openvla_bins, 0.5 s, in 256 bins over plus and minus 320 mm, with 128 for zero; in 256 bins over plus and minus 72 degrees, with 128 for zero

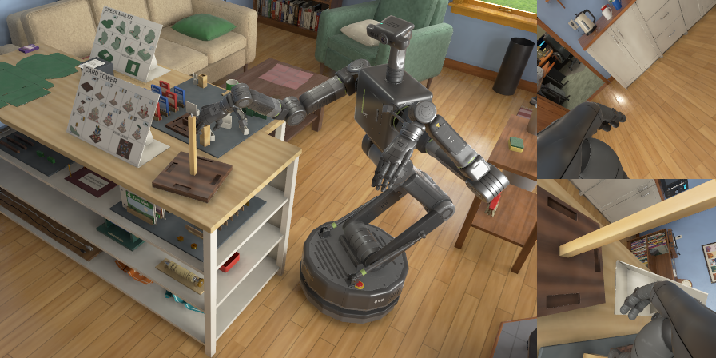R -242 -196 1950, -26 42 87, -92 17 -36, 47, tips 15 16 124, 24 78 125, 7 78 125, -10 40 66, -22 39 59. L 363 -8 1526, -7 79 61, 66 -42 62, 96, tips 15 12 123, 21 -106 124, 4 -106 125, -13 -107 122, -28 -104 102. Base. Camera 1183, 7 -79 -60

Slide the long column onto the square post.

126 123 135 103 151 138 127 128 128 128 128 128 128 128 128 128 128 128 128 128 128 128 128 128 128 128 128 128 255 128 128 128 128 128 128 128 128 128 128 128 128 128 128 128 128 128 128
